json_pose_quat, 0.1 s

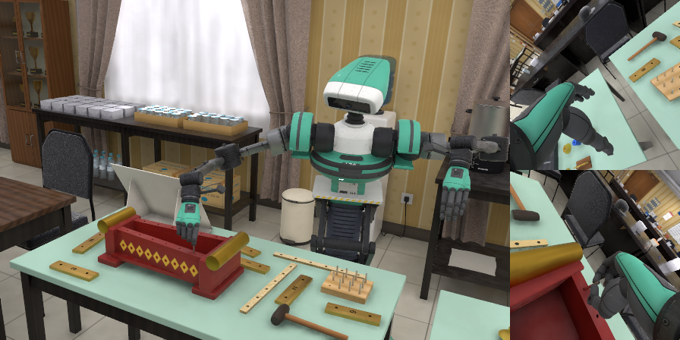R 582 -484 161, 11 1 -99, 95 28 11, 0, tips 18 37 106, 19 53 108, 6 44 65, -10 42 57, -21 42 52. L 437 300 320, 0 0 -100, -97 24 0, 96, tips 15 12 123, 21 -106 124, 4 -106 125, -13 -107 122, -28 -104 102. Base. Camera 1902 -36 867, -94 -18 -30, -20 98 4
{"right": {"position": [0.582, -0.484, 0.161], "rotation": [0.043, 0.600, 0.798, 0.036], "gripper": 0.000, "thumb": [0.018, 0.037, 0.106], "index": [0.019, 0.053, 0.108], "middle": [0.006, 0.044, 0.065], "ring": [-0.010, 0.042, 0.057], "little": [-0.021, 0.042, 0.052]}, "left": {"position": [0.437, 0.300, 0.320], "rotation": [0.000, 0.615, -0.789, -0.003], "gripper": 0.096, "thumb": [0.015, 0.012, 0.123], "index": [0.021, -0.106, 0.124], "middle": [0.004, -0.106, 0.125], "ring": [-0.013, -0.107, 0.122], "little": [-0.028, -0.104, 0.102]}, "base": [0.000, 0.000, 0.000]}

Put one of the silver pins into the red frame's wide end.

{"right": {"position": [0.584, -0.485, 0.159], "thumb": [0.019, 0.040, 0.105], "index": [0.020, 0.049, 0.106]}}
